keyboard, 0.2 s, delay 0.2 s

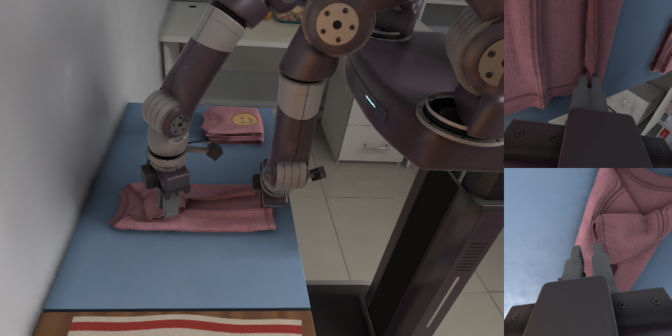R -128 549 580, -6 99 8, -52 -10 85, 15. L 75 587 687, -8 77 63, -5 -64 77, 4. Base. Camera 1391, 4 60 80, 100 -7 0

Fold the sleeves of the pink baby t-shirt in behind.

L> x4
